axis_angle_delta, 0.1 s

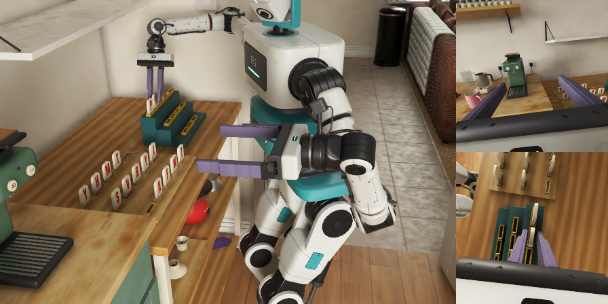R 398 -448 154, 15 32 -93, 90 -44 0, 24. L 363 452 366, 85 -52 -7, -52 -85 5, 128. Base. Camera 529 1238 760, -21 -87 -45, -97 25 -3

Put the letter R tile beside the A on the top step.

right position: 0.0 0.0 1.5; rotation: 0.76 0.51 -0.41 0.1
base: 0.0 0.0 0.0
